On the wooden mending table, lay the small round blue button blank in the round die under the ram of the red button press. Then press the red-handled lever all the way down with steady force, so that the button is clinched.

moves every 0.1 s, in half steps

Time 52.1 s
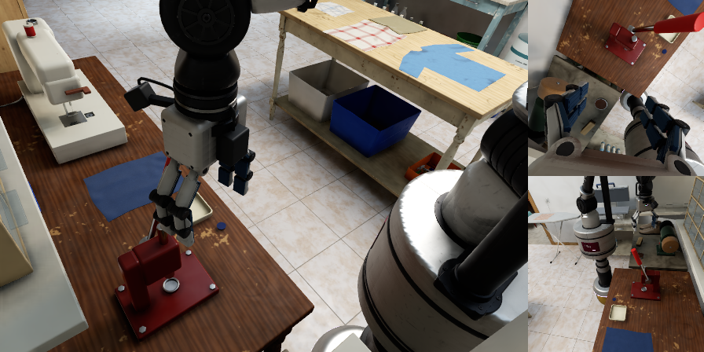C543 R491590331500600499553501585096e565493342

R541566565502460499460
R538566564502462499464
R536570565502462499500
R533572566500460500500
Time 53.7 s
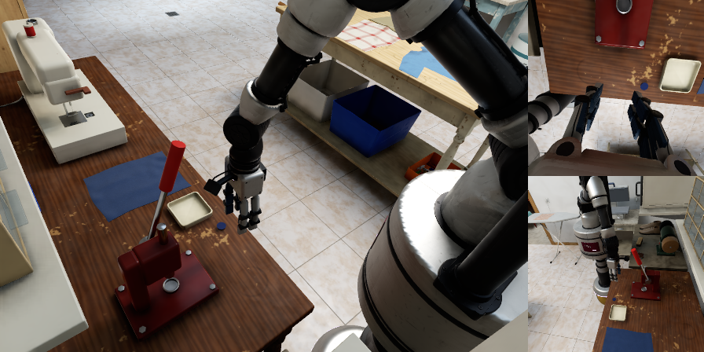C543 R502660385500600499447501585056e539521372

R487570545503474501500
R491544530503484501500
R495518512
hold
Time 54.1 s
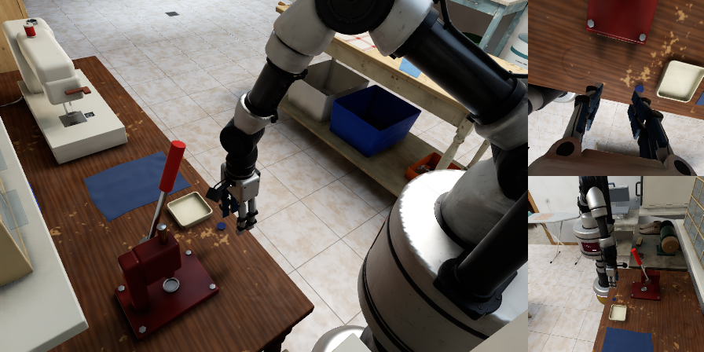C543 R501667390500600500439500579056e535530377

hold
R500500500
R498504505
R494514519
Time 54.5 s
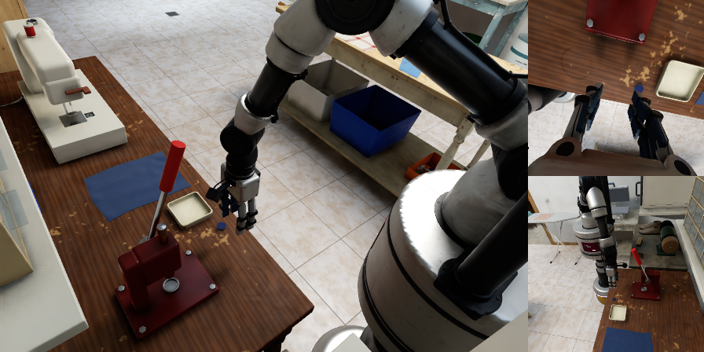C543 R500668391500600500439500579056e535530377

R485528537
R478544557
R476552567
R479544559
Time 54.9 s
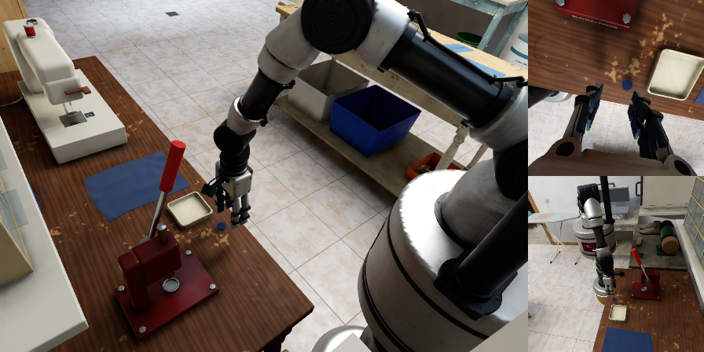C543 R496677402501600500439501579056e533540384

R486530541
R492516520
R497506508
hold
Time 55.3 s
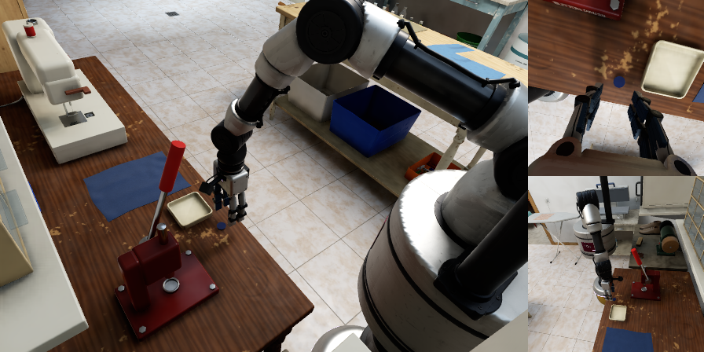C543 R495680406500600500439500579056e532546387

hold
R502502499500498500484
R500516500
R500532500
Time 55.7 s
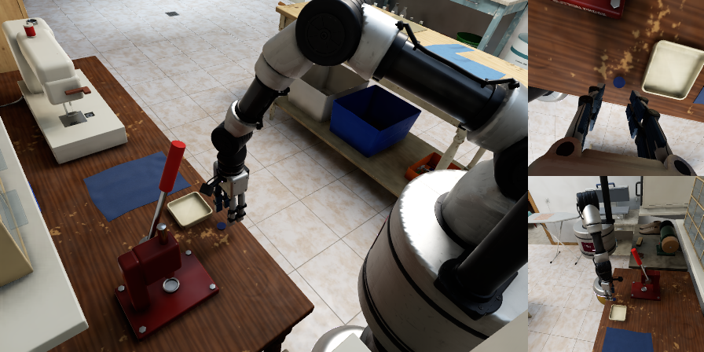C543 R495682406500600500438500579045e532546387

R498542501
R500542500
R500532500
R500520500
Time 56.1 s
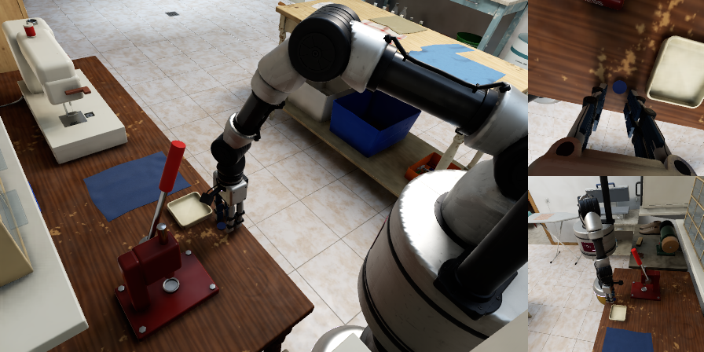C543 R494689407501600500438500579040e531554388

R500510500
hold
hold
R500500500500500500479
hold
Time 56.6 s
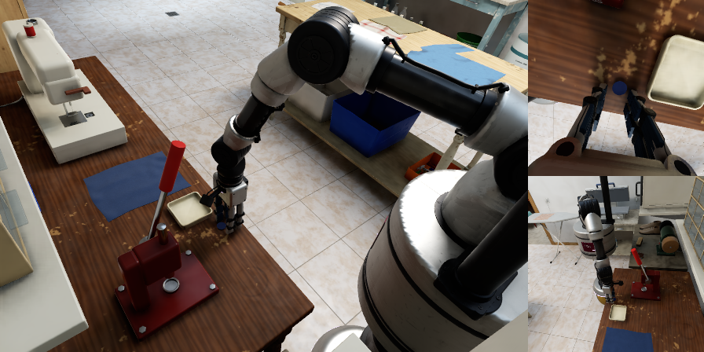C543 R495690407500600500438500579040e531555388

hold
hold
hold
hold
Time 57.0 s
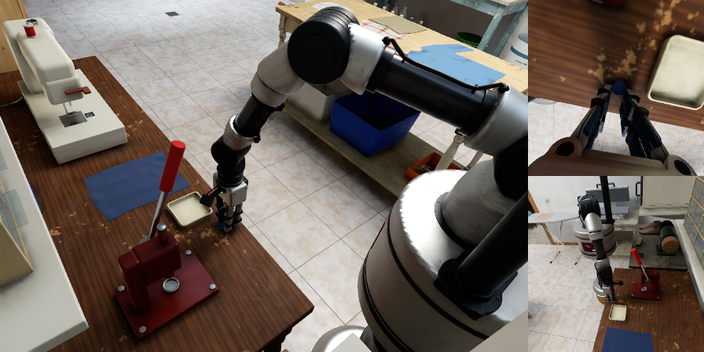C543 R495690407500600500438500579023e531555388

R500496500
R500474500
R499450498
R494432489497500504500
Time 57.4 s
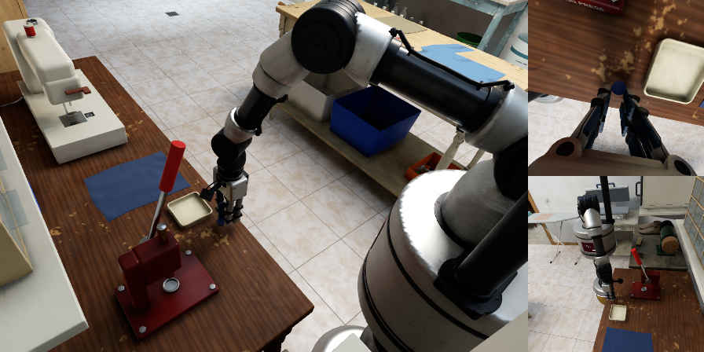C543 R494683406500600500438500579023e531550388

R490430472495500507500
R477444444489500513500
R468466417484500517500
R462482402480500522500
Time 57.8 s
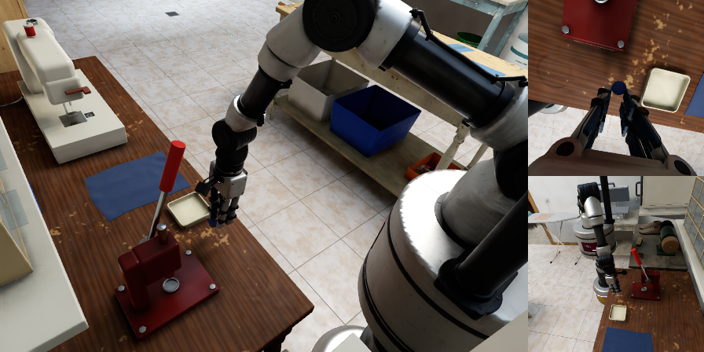C543 R489673393490599492438500579023e533539383

R461488401479500525500
R462490402480500526500
R462492407481500524500
R467492420483500520500
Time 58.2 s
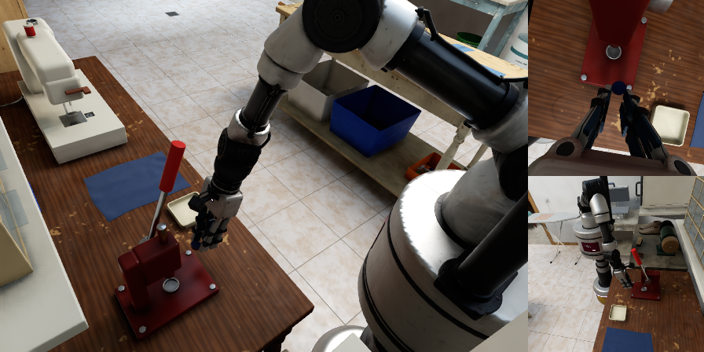C543 R482671374474594479439500579023e531536376

R474494437486500516500
R484496465492500511500
R494500485
hold
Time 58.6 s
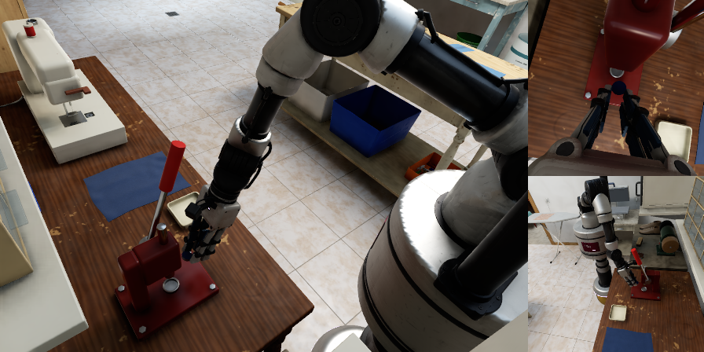C543 R479671367468591475439500579023e530536373

hold
hold
R490514489
R480528479
R475540470
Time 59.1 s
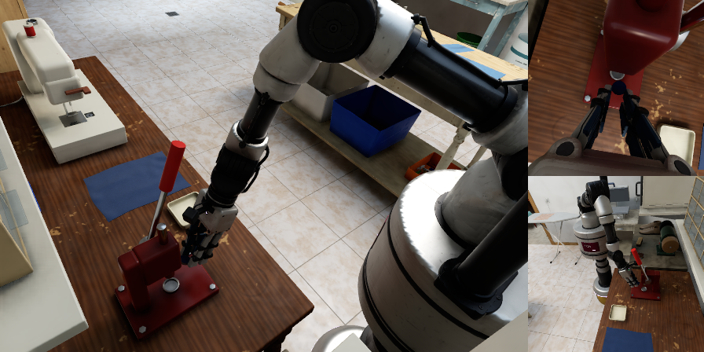C543 R478673365468591475439500579023e529539372

R473538469
R477536474
R480532479
R486526487
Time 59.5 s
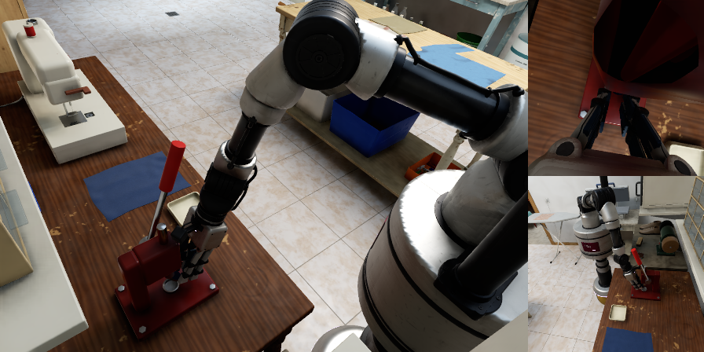C543 R473681359468591475439500579023e525547368

R490520494
R495512498
R497506499500500500511
hold
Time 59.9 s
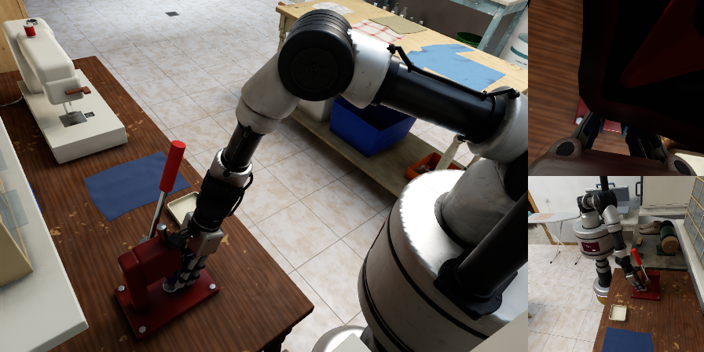C543 R471684359468591475439500579023e524550367

hold
hold
R501498502500500500508
R505486504
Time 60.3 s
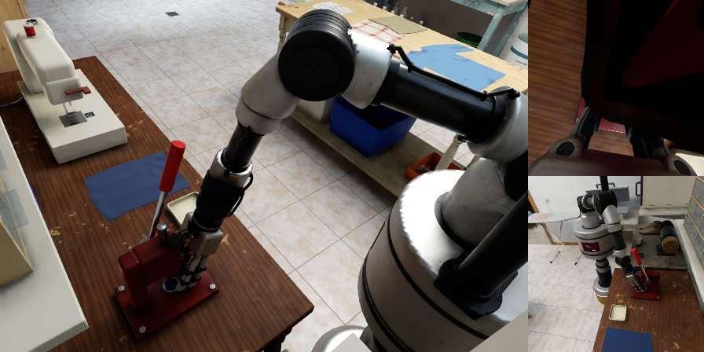C543 R471684359468591475439500579037e524550367

R512472510
R522456520
R532448531
R540442538
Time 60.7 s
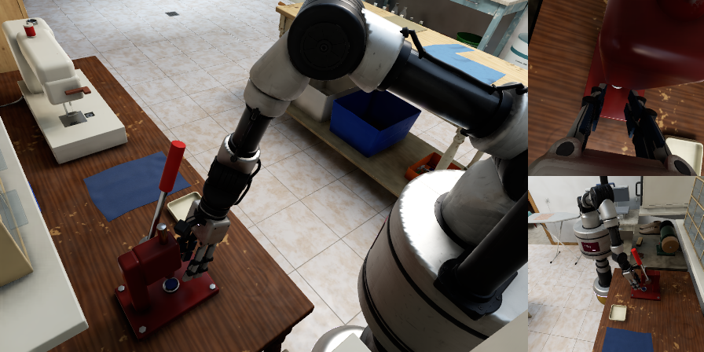C543 R476676362468591475439500579042e527542370

R544440540
R539446536
R531460529
R517480516
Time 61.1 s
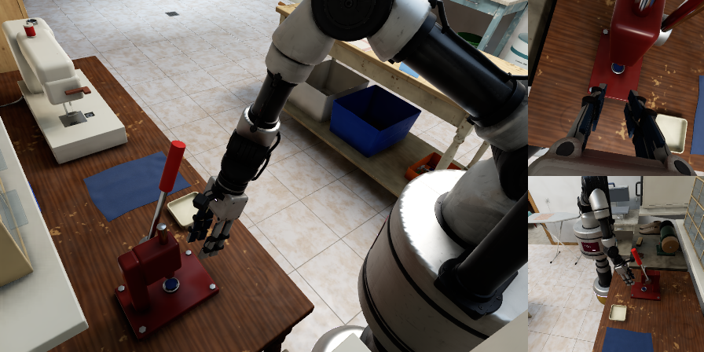C543 R483665370468591475439500579042e534530375

hold
R502500499
hold
hold
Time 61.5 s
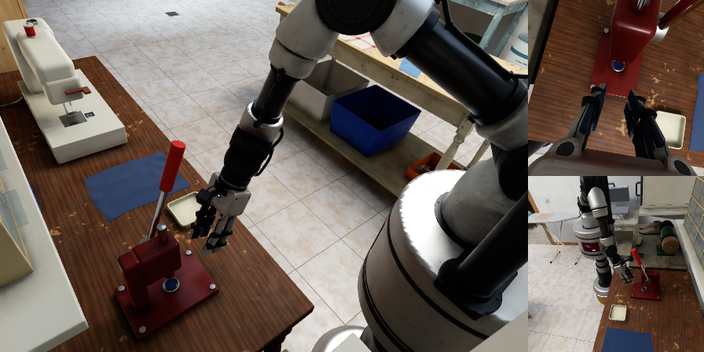C543 R484664370468591475439500579042e534530376

R505472506502500499460
R511440512503500496460
R516408517504500495460
R521394518505500493500
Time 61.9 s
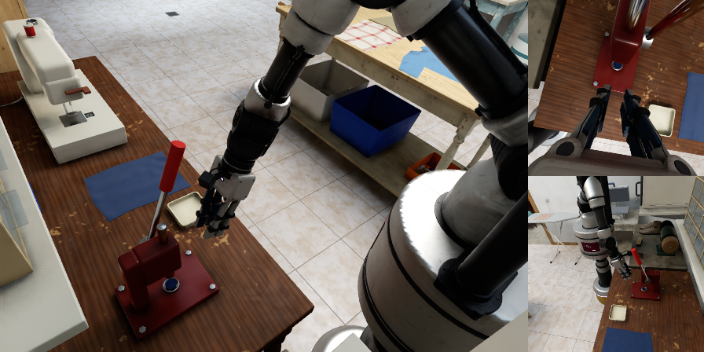C543 R487650373470593477439500579021e540520375

R518386522505500493500
R516386521504500491500
R512384519506500490500
R507384517506500490500
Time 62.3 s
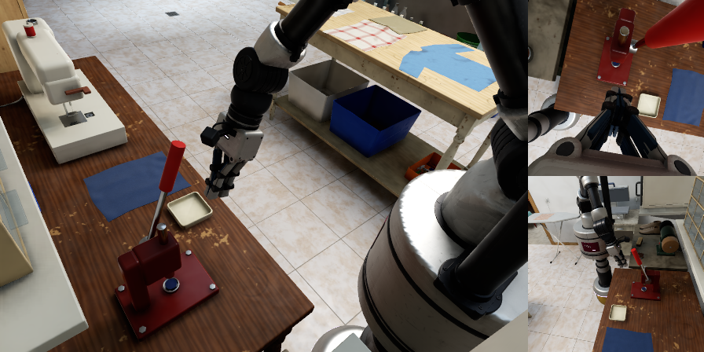C543 R490627377475595481439500579000e553504371

R498382514506500490500
R492382515506500490500
R487382514508500489500
R480386508508500489500
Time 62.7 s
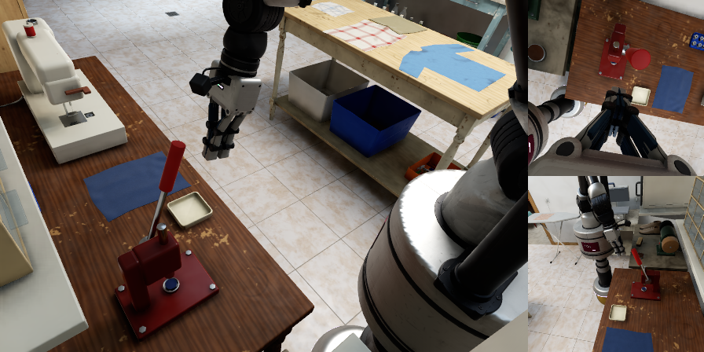C543 R488603380481597486439500579000e563496366

R466392495506500490500
R447404480505500493500
R426436458504500495500
R412468440503500496500
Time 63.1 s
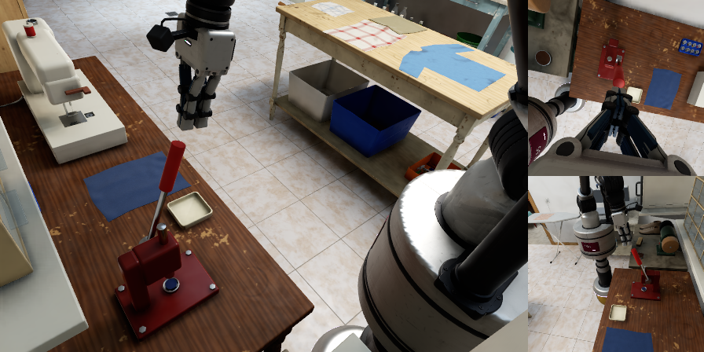C543 R476586374486598489439500579000e562495362

R407496429
R412512431
R441538452
R472558476
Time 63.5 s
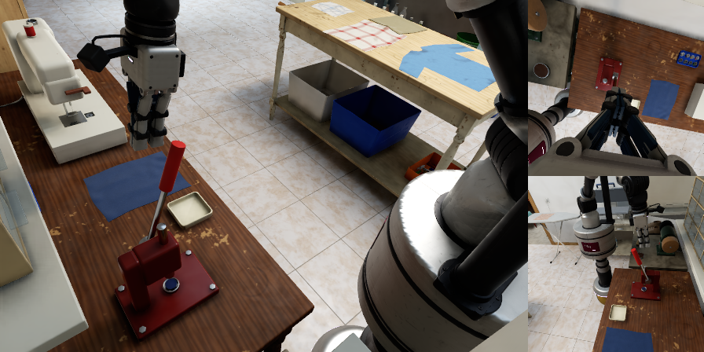C543 R461590363487599490439500579000e549505358

R501560502
R523548517
R538534530
R548528536
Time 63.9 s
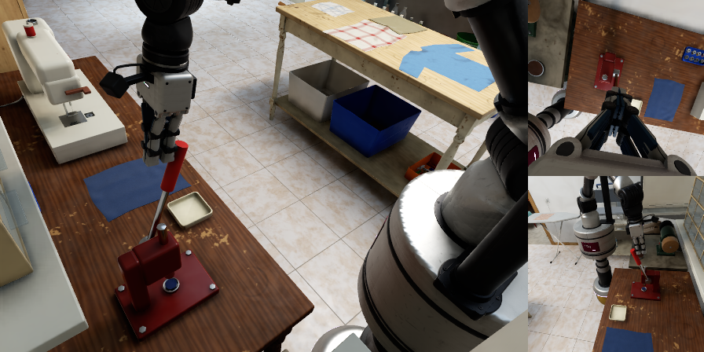C543 R466599367486598489439500579000e549505359

R560536545
R569550554
R572560555
R567568551
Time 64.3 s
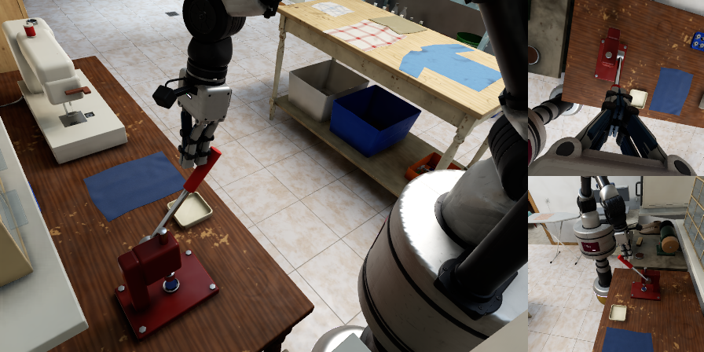C543 R480610377485598489439500579000e554501364

R560578545
R555586541
R548594536
R540596529
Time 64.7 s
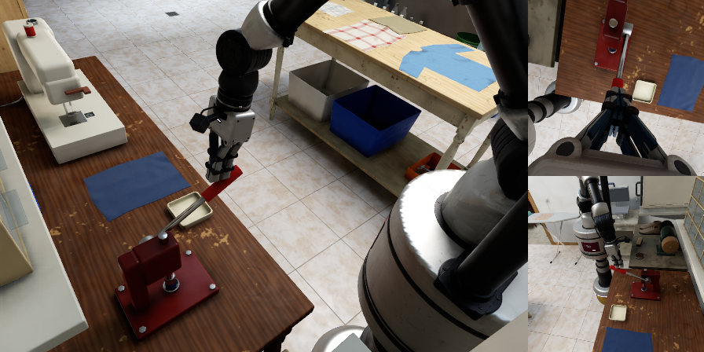C543 R490627385485598489439499579000e553504370

R532592522
R521582514
R514568509
R509556504
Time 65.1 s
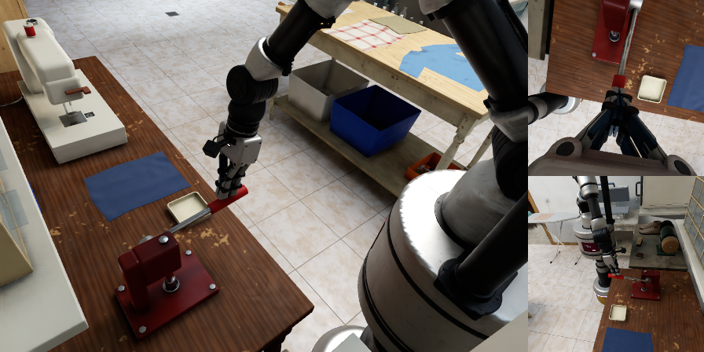C543 R494642388486598490439500579000e547512376

R505544502
R503540501
R502542499
R500536500
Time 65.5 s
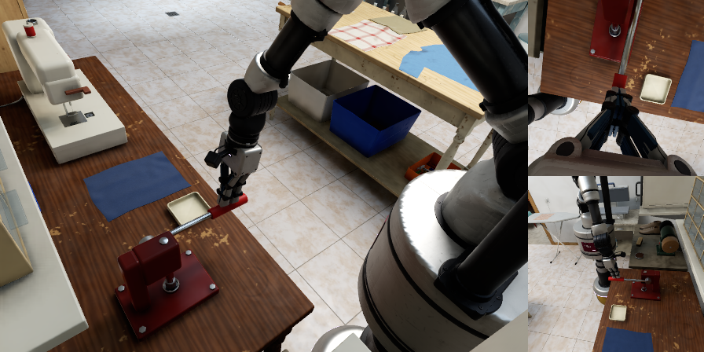C543 R495648389486599490439499579000e544516377

R499528498
hold
hold
R499508498
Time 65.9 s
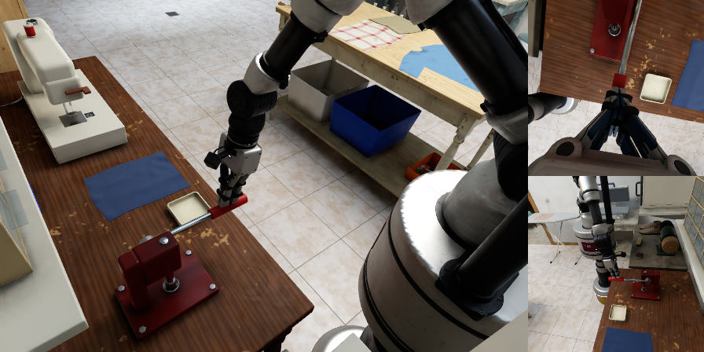C543 R495648389486599491439499579000e544516377

R498486496
R495458496
R491430491
R483412484
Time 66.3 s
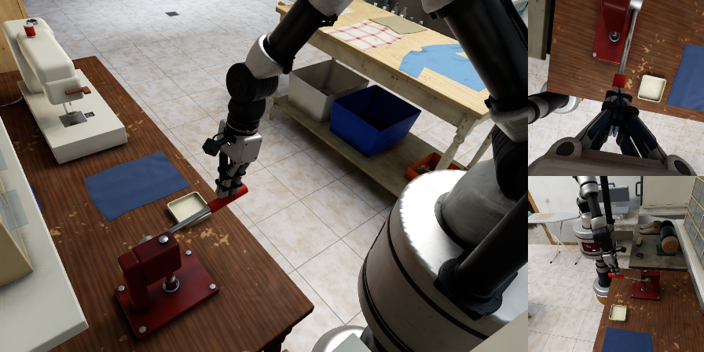C543 R494638388486599490439500579000e548511375

R474408480
R464406474
R456408469
R448414462
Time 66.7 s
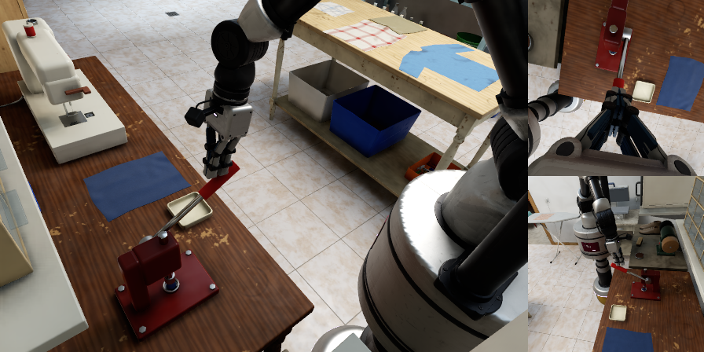C543 R487619382487599490439500579000e554503369

R442422458
R435428453
R431434450
R433446449
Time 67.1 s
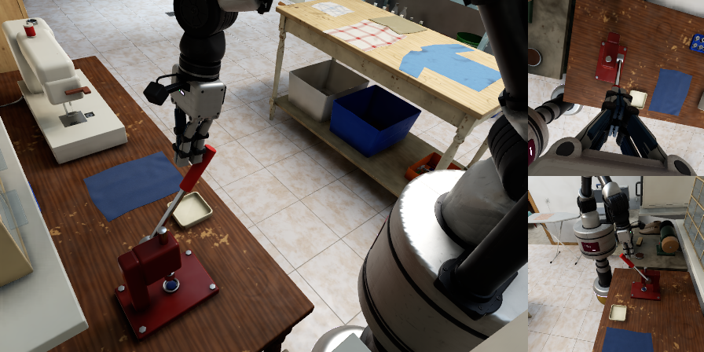C543 R474604373487599490439500579000e554502363

R436458452
R443468455
R450472461500500500540
R463458472498500501540
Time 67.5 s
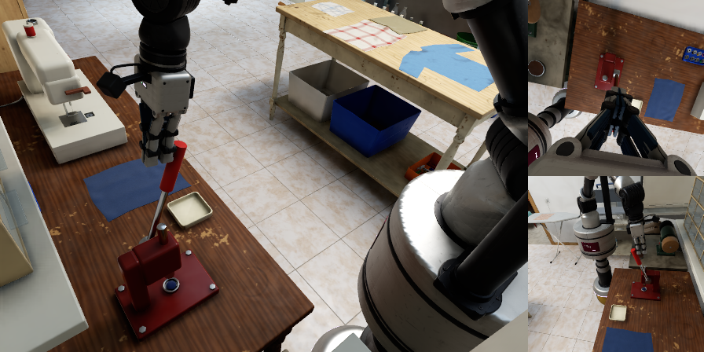C543 R464598364487599490439500579002e549505359

R481436485498498501540
R504422500499500503540
R530424514501500502540
R557446531500500500540
